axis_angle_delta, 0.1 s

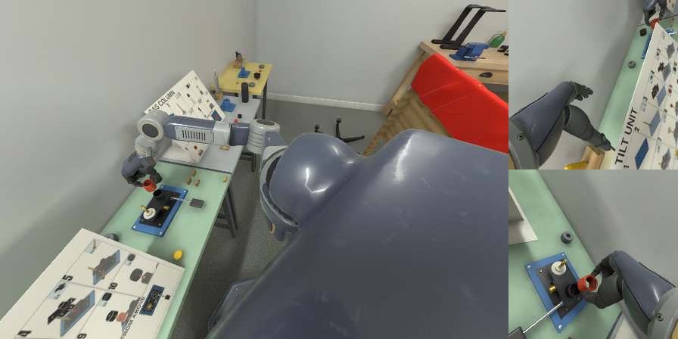R 573 -153 138, 1 -1 -100, 64 77 0, 18, tips 15 23 124, 15 67 125, 7 45 63, -10 43 56, -22 42 51. L 387 345 325, 0 0 -100, -94 35 0, 96, tips 15 12 123, 21 -106 124, 4 -106 125, -13 -107 122, -28 -104 102. Base. Head -57 50. Camera 75 -64 624, 34 -54 -77, -84 -54 0

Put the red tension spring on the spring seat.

right position: -2.2 4.2 1.6; rotation: 0.64 0.75 0.13 0.3; gripper: 0.3; thumb: 0.1 1.1 -0.2; index: 0.1 -1.1 -0.3; middle: 0.0 0.0 0.0; ring: -0.1 0.0 0.0; little: 0.0 0.0 0.0
left position: 0.0 0.0 0.0; rotation: -0.98 -0.16 0.06 0.1
base: 0.0 0.0 0.0
head: 0.1 0.0
